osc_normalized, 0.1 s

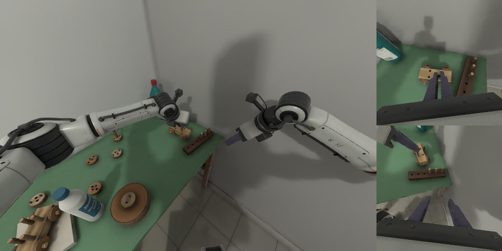R 479 -237 856, 40 17 -90, 38 -93 0, 59. L 642 -21 812, 49 -22 -84, -41 -91 0, 9. Base. Head -6 43. Camera 152 -8 1263, 73 -7 -68, -10 -100 0

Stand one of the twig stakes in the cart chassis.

[0.000, 0.000, 0.000, 0.000, 0.000, 0.000, 0.08, 0.000, -0.002, -0.014, 0.000, 0.000, 0.000, 1.00, 0.000, 0.000, 0.000, 0.000, 0.000]
